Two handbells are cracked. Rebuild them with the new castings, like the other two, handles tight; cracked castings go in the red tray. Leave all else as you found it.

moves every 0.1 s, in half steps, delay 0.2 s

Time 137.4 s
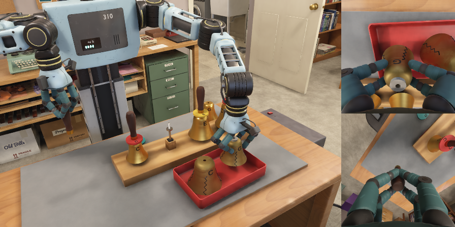C530 R416583419500600500594500467000t520497629i519506630m481504630r481495630e340536418 L541627416500600500411500454033t519524610i519475611m481475611r481525611e532553490

L497530504
L500516502
hold
hold
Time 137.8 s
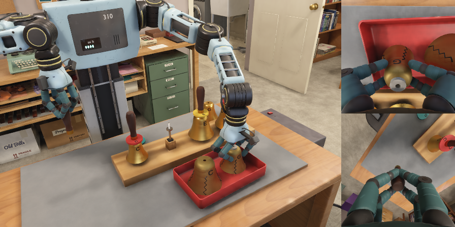C530 R416583419500600500594500467000t520497629i519506630m481504630r481495630e340536418 L541633416500600500411500454033t519524610i519475611m481475611r481525611e530556489

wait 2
Lt500497499i500507497m500507497r500493497
L500496502t500500501i500500501m500501500r500500501
L499486504t500501501i500499501m500499501r500501501
L497470504t500502502i500496504m500497503r500504503
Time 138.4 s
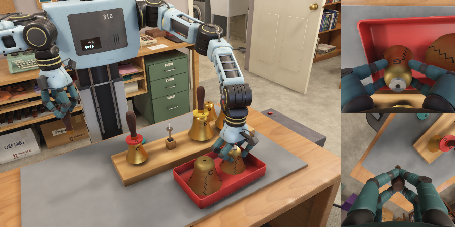C530 R416583419500600500594500467000t520497629i519506630m481504630r481495630e341536418 L541633416500600500411500454034t519525610i519475611m481475611r481525611e530556489

L497444504t500508506i500491506m500492506r500508506
L497422506t500509507i500490507m500490507
L491400519500504500500t500506504i500495502m500494503r500506503
L485390536500506500500
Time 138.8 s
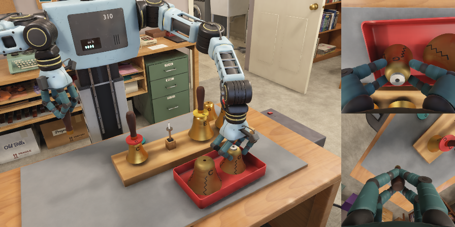C530 R416583419500600500594500467000t520497629i519506630m481504630r481495630e340536418 L541627416500600500411500454044t519530615i519469616m481470615r481530615e532553491

L476386555500510500500r500501500
L472386571502514502500
L469386578502516502500
L470388581502516502500e533450565
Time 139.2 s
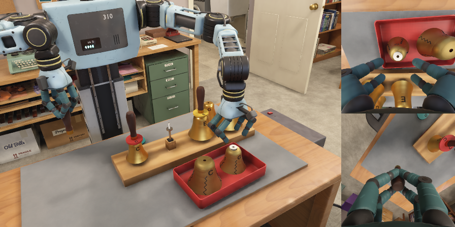C530 R416583419500600500594500467000t520497629i519506630m481504630r481495630e340536418 L538610422501600499409500458051t519534617i519466617m481466617r481534617e540545501

L472390583502516500500e527454564
L474392585504516501500
L472408595504516501500
L475428607504516503500
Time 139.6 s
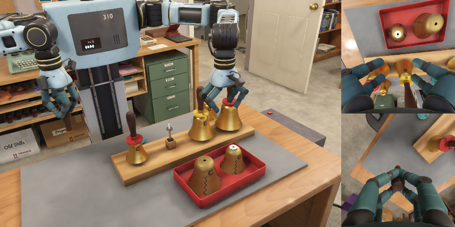C530 R416583419500600500594500466000t520497629i519506630m481504630r481495630e340536418 L533589437501600499405500467051t519534617i519466617m481466617r481534617e546537513

L477456622502516502500
L481478633502516502500
L486498639504516501500
L490514638504516501500
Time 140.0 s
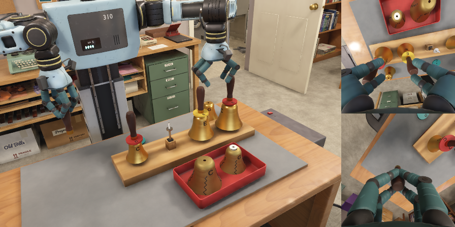C530 R416583419500600500594500467000t520497629i519506630m481504630r481495630e341536418 L530580453501600499403500475051t519534617i519466617m481466617r481534617e549535530

L496542625504516503500
L499572607504516503500
L503596591502516502500
L505610581502516500500
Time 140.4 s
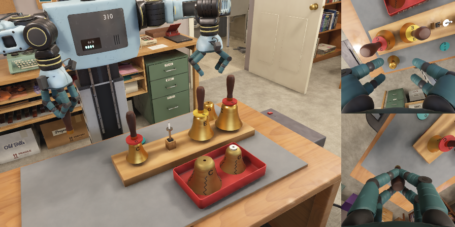C530 R416583419500600500594500467000t520497629i519506630m481504630r481495630e341536418 L529583474501600499401500484051t519534617i519466617m481466617r481534617e546536551

L507614576502516500500
L508612572500516500500
L509602564500514500500
L508588556500512500500
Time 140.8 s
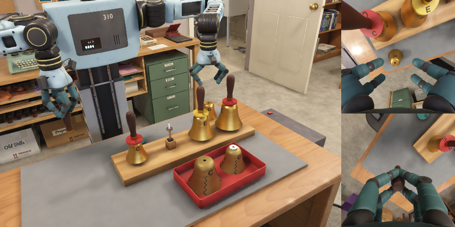C530 R416583419500600500594500467000t520497629i519506630m481504630r481495630e341536418 L530604489500600500400500495051t519534617i519466617m481466617r481534617e541537564

L506568543500510500500
L503548533
L501528520500504500500
L501512510
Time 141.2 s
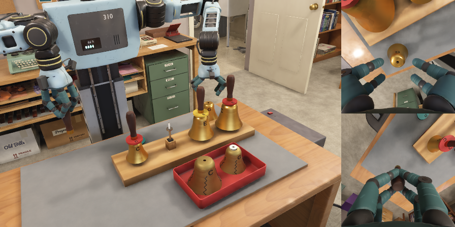C530 R416583419500600500594500467000t520497629i519506630m481504630r481495630e341536418 L532616497500600500400500500051t519534617i519466617m481466617r481534617e538535569

hold
hold
hold
hold
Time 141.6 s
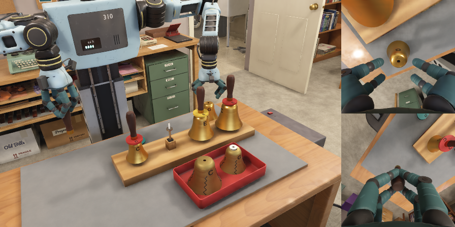C530 R416583419500600500594500467000t520497629i519506630m481504630r481495630e341536418 L532619498500600500400500502051t519534617i519466617m481466617r481534617e538535569

hold
L498498500
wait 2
L496508499
L496520497
L496536497
L498548500
L498556502
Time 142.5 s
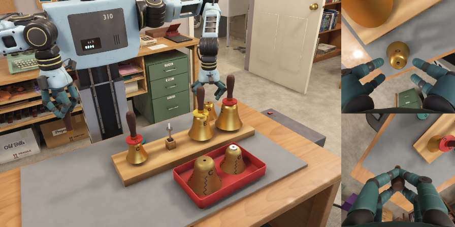C530 R416583419500600500594500467000t520497629i519506630m481504630r481495630e341536418 L532623498499600500400499502051t519534617i519466617m481466617r481534617e539536567

L498558502
L498550502
L498538502
L500522502
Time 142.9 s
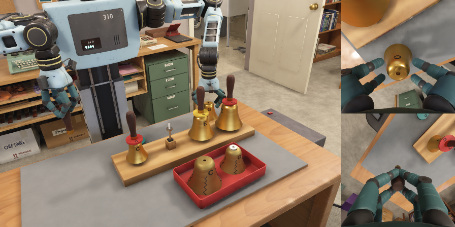C530 R416583419500600500594500467000t520497629i519506630m481504630r481495630e341536418 L532631498499600500400499502051t519534617i519466617m481466617r481534617e541538563

hold
L498502502
hold
hold
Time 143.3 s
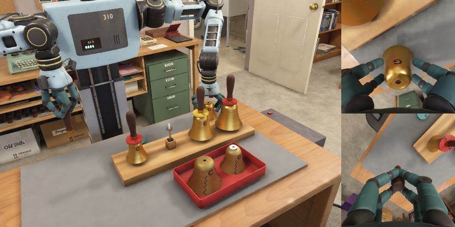C530 R416583419500600500594500467000t520497629i519506630m481504630r481495630e341536418 L531634498500600500400500502051t519534617i519466617m481466617r481534617e542539562

hold
Lt500494495i500506495m500506495r500494495
hold
Lt500495495m500506495r500494495
Lt500497497i500504497m500504497r500496497
Lt500498497i500503497m500503497r500497497
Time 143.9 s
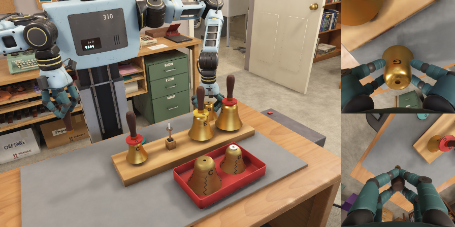C530 R416583419500600500594500467000t520497629i519506630m481504630r481495630e341536418 L531634498500600500400500502040t519528612i519472613m481471613r481529613e542539562

Lt500497498i500501500m500500501r500501500
Lt500499499i500502499m500503499r500497499
Lt500496499i500508497m500508497r500492497
Lt500492497i500514494m500514493r500486494
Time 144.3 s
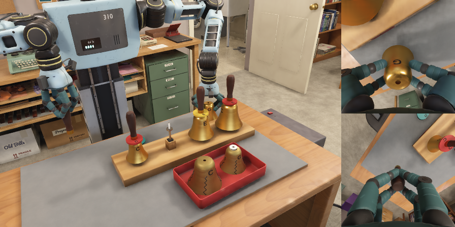C530 R416583419500600500594500467000t520497629i519506630m481504630r481495630e341536418 L531634498500600500400500502037t519526610i519473611m481473612r481527612e542539562

Lt500491496i500514493m500515492r500486493
L498492500i500512494m500513493
L498478500
L491460495500498498500t500493497
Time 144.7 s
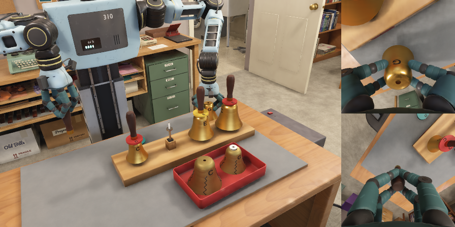C530 R416583419500600500594500467000t520497629i519506630m481504630r481495630e341536418 L531634498500600500400500502032t519524610i519476611m481475611r481525611e542539562

L474444484500494498500
L450436469500490500500
L426434449500486500500
L410438435500482500500
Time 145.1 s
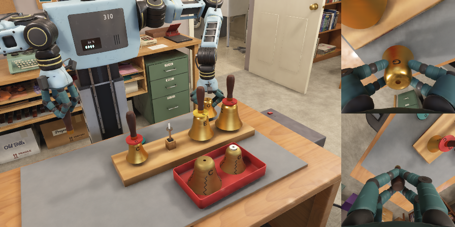C530 R416583419500600500594500467000t520497629i519506630m481504630r481495630e341536418 L527625494500600500400500498032t519524610i519476611m481475611r481525611e541538563

L401440427500480500500e536522406
L400440423500478500500
L400438421500478500500
L402438419500478500500
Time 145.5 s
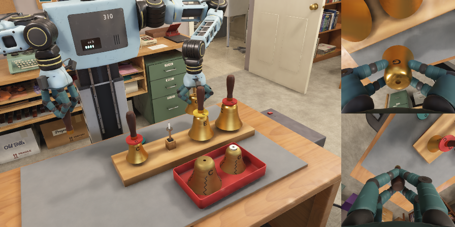C530 R416583419500600500594500467000t520497629i519506630m481504630r481495630e341536418 L512616483500600500401500488032t519524610i519476611m481475611r481525611e546542549

L405440416500478500500
L409440412498478502500
L414440407498478502500
L423438400498480502500
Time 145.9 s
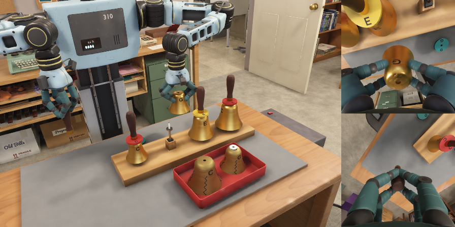C530 R416583419500600500594500467000t520497629i519506630m481504630r481495630e341536418 L497606469501600500403501475032t519524610i519476611m481475611r481525611e548544525

L437440392500480500500e462482371
L464448386500478500500e461476393
L499462383498478500500
L525498398498480502500
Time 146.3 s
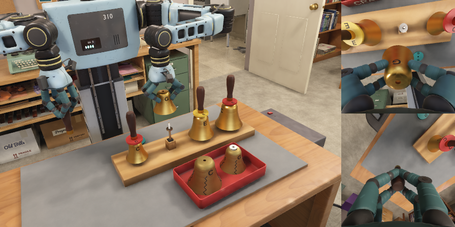C530 R416583419500600500594500467000t520497629i519506630m481504630r481495630e341536418 L486597451501600501407501463032t519524610i519476611m481475611r481525611e542542503

L534548428498486502500
L530586462
L520602485
L510592497
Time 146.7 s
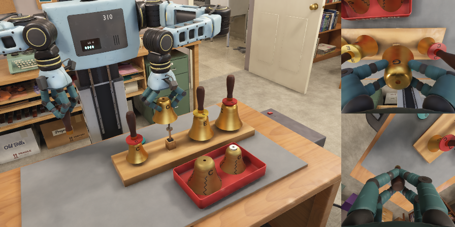C530 R416583419500600500594500467000t520497629i519506630m481504630r481495630e341536418 L489601437500600501411500455032t519524610i519476611m481475611r481525611e538543496

L506572503
L503548505
hold
L501510504
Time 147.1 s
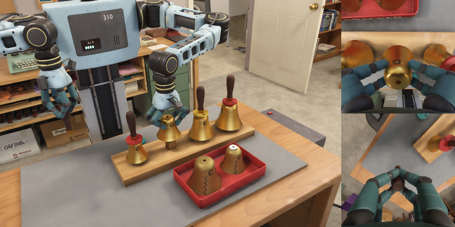C530 R416583419500600500594500467000t520497629i519506630m481504630r481495630e341536418 L491615436500600501411500454032t519524610i519476611m481475611r481525611e537549496

hold
hold
hold
hold
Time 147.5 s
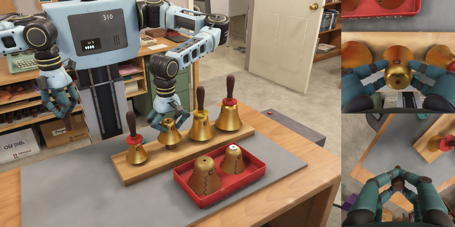C530 R416583419500600500594500467000t520497629i519506630m481504630r481495630e341536418 L491616436500600500411500455032t519524610i519476611m481475611r481525611e537549496

hold
hold
L501498504
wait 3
L500498502
L500500502
L500502502
L500506502
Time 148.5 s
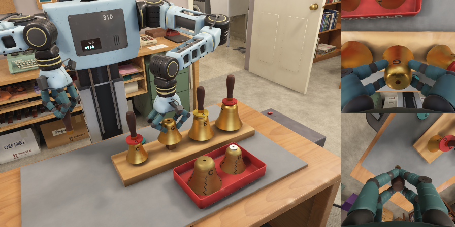C530 R416583419500600500594500467000t520497629i519506630m481504630r481495630e341536418 L491616437500600500411500454032t519524610i519476611m481475611r481525611e537549496

L500508502
L500510502
L500512502
L500512502
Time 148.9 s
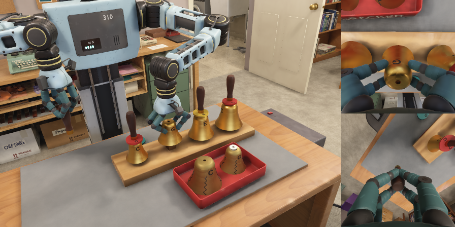C530 R416583419500600500594500467000t520497629i519506630m481504630r481495630e341536418 L491618436500600500411500455032t519524610i519476611m481475611r481525611e537550496

L500512502
L500512502
L500512502
L500512502
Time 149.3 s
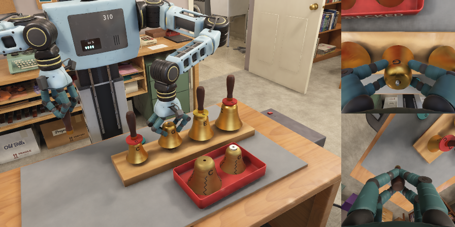C530 R416583419500600500594500467000t520497629i519506630m481504630r481495630e341536418 L491620436500600500411500455032t519524610i519476611m481475611r481525611e537551496

L500512502
L500512502
L500510502
hold
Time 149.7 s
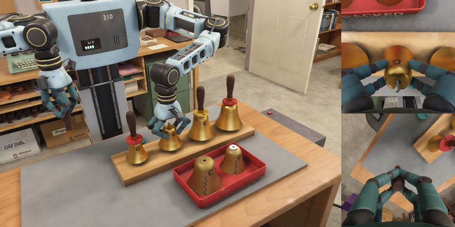C530 R416583419500600500594500467000t520497629i519506630m481504630r481495630e341536418 L491623436500600500411500455032t519524610i519476611m481475611r481525611e536552496

L500498502
hold
hold
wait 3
L499498504t500494498i500511495
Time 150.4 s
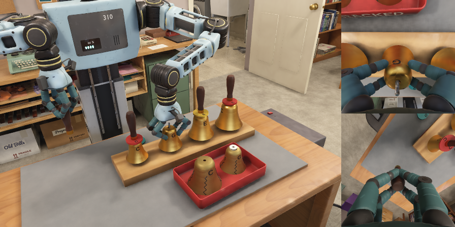C530 R416583419500600500594500467000t520497629i519506630m481504630r481495630e341536418 L491623436500600500411500455032t519524610i519476611m481475611r481525611e536552496

Lt500497499i500505498m500506497r500494497
L499494504t500501500i500499500m500500501r500500501
L500482502t500502500i500499501m500499501r500501501
L500466502t500503501i500497503m500496504r500504504
L500440502t500507505i500491507m500491507r500510507
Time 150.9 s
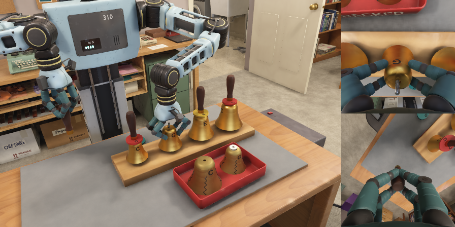C530 R416583419500600500594500467000t520497629i519506630m481504630r481495630e341536418 L491622436500600500411500455035t519525610i519474611m481474612r481526612e537552496

L502418498t500506505i500494505m500493505r500507505
L515410480t500504503i500497501m500498500r500502500
L534416458i500500499m500501498
L563450440r500498498
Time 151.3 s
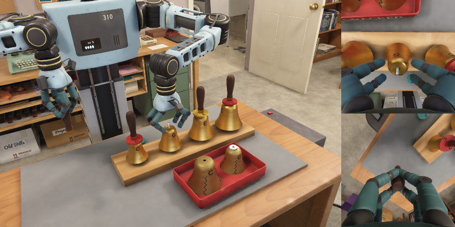C530 R416583419500600500594500467000t520497629i519506630m481504630r481495630e341536418 L492611435500600500411500454047t519531615i519469616m481467617r481533617e538547496

L590484434
L613514441
L628530456
L635536473
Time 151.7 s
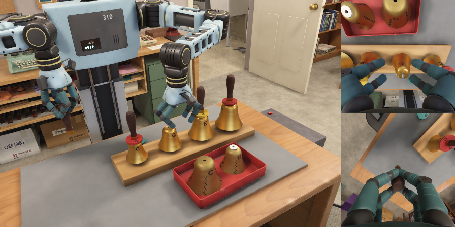C530 R416583419500600500594500467000t520497629i519506630m481504630r481495630e341536418 L504606425499600501411500455046t519531615i519469615m481469615r481531615e537545494

L635538485
L626536494
L611534502
L584532504
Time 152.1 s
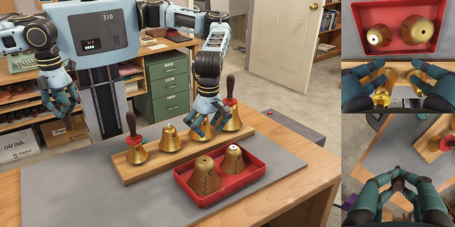C530 R416583419500600500594500467000t520497629i519506630m481504630r481495630e341536418 L526612421499600501411499455046t519531615i519469615m481469615r481531615e537547496

L556530504
L530520504
hold
L504502503
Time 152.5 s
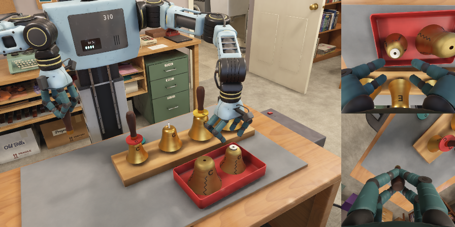C530 R416583419500600500594500467000t520497629i519506630m481504630r481495630e340536418 L538617421499600500411499455046t519531615i519469615m481469615r481531615e537549496

hold
hold
L500508502t500495496i500505496m500505496r500495496
L501518504t500490494i500509494m500509494r500491494
L501530504t500495498i500502499m500502499r500498499
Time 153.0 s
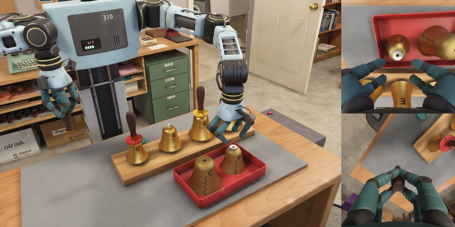C530 R416583419500600500594500467000t520497629i519506630m481504630r481495630e341536418 L538617421500600500411500455045t519530614i519470615m481470615r481530615e537549496

L499536504t500498499i500504498m500504498r500496498
L500536502498498500500t500499499i500501498m500501498r500499498
L500530502t500500498i500501498m500501498
L500518502t500499498i500501498m500501498r500499498
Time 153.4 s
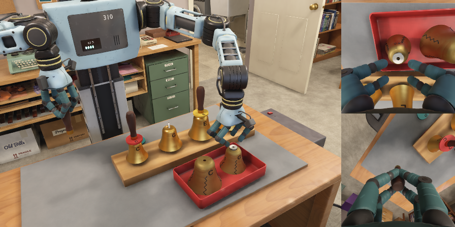C530 R416583419500600500594500467000t520497629i519506630m481504630r481495630e341536418 L539623421500600500411500454033t519524611i519475611m481475611r481525611e537551496

Lt500498499i500502499m500502499r500497499
Li500503499m500503499
Lt500497499i500504498m500504498r500496498
Lt500494497i500509495m500509495r500491495
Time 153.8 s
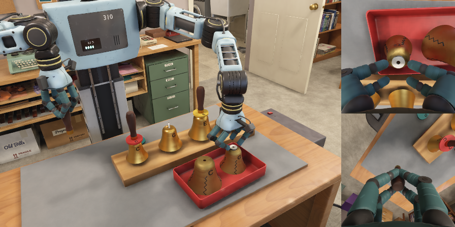C530 R416583419500600500594500467000t520497629i519506630m481504630r481495630e341536418 L539625421500600500411500454030t519522609i519477609m481477609r481523609e536552496

Lt500499500i500501500m500501500r500499500
Lt500496501i500504501m500504501r500496501
Lt500497502i500503503m500503503r500497503
Li500504501m500504501
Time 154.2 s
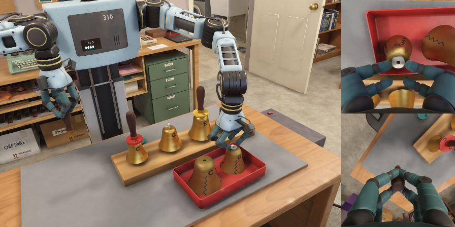C530 R416583419500600500594500467000t520497629i519506630m481504630r481495630e341536418 L539625421500600500411500454022t519519608i519481608m481481608r481518608e536552496

Lt500495500i500505500m500504500r500496500
Lt500495500i500505500m500505500r500495500
Lt500499500i500505500m500505500r500495500
Lt500501500i500500499m500505500r500495500
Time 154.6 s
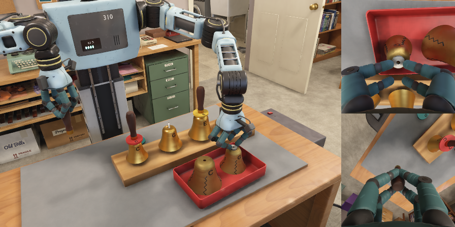C530 R416583419500600500594500467000t520497629i519506630m481504630r481495630e341536418 L539625421500600499411500454013t519514609i519485609m481486609r481514609e536552496

Li500500499m500505500r500495500
Lm500505500r500495500
Lm500505500r500495500
Lt500499500i500501500m500500499r500500499
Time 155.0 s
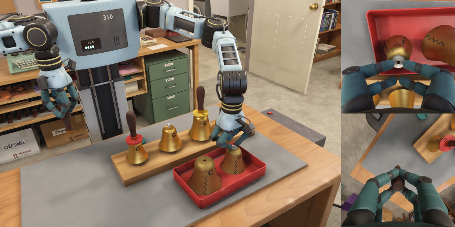C530 R416583419500600500594500467000t520497629i519506630m481504630r481495630e341536418 L539625421500600499411500454013t519515609i519486609m481492609r481508609e536552496

Lt500497499i500504498m500502498r500497498
Lt500495497i500508496m500505495r500495495
Lt500494496i500509495m500507495r500493495
L498494502
L495482503i500509494
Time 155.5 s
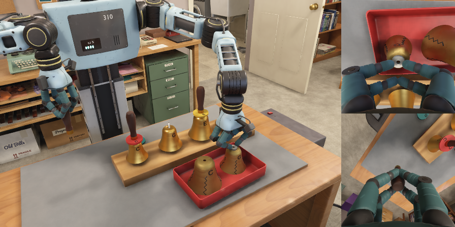C530 R416583419500600500594500467000t520497629i519506630m481504630r481495630e341536418 L539625421500600499411500454013t519515609i519486609m481494608r481506608e536552496

L484468502
L465458501
L437454499
L409454501
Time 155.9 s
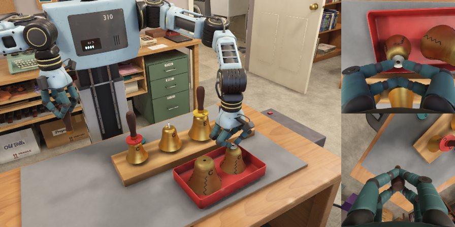C530 R416583419500600500594500467000t520497629i519506630m481504630r481495630e341536418 L536621421500600499411500454013t519514609i519486609m481494607r481506608e537551497

L390456509
L382458518
L381458529
L383458544e501484496
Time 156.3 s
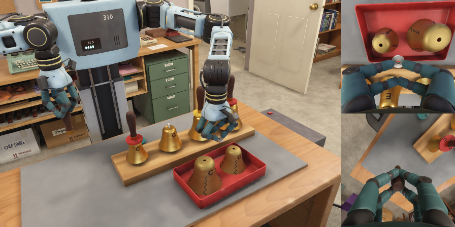C530 R416583419500600500594500467000t520497629i519506630m481504630r481495630e341536418 L522615421500600499411500454013t519514609i519486609m481494607r481506608e537548496

L387460557e504486503
L393466568e505484505
L405478571e505494507
L419492571
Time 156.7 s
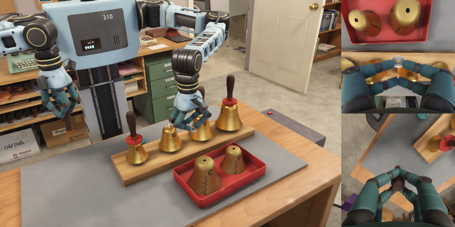C530 R416583419500600500594500467000t520497629i519506630m481504630r481495630e341536418 L503608428501600499411500454013t519514609i519486609m481494607r481506608e538546497

L441506558
L462518541
L480520523
L490514511
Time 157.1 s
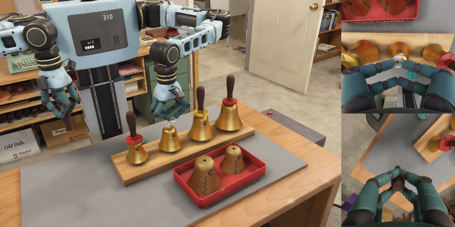C530 R416583419500600500594500467000t520497629i519506630m481504630r481495630e341536418 L490607439501600499411500454013t519514609i519486609m481494607r481506608e539546498

hold
hold
hold
hold
